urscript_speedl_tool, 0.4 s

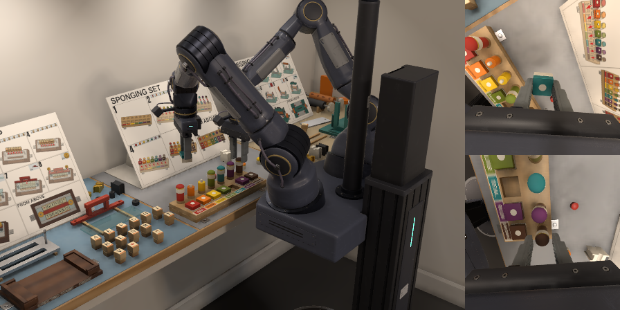R 27 756 1731, 1 100 1, -75 0 66, 32. L -135 722 1678, -1 100 0, -31 0 95, 31. Base. Camera 840, 0 40 92, 100 -1 0

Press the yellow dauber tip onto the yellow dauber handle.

speedl(in_tool([-0.136, 0.032, -0.058, 0.00, 0.01, 0.08]), a=5) # right
rq_move(181) # right
speedl(in_tool([-0.105, -0.133, -0.015, 0.00, 0.01, -0.45]), a=5) # left
rq_move(255) # left
set_base([0.000, 0.000, 0.000])
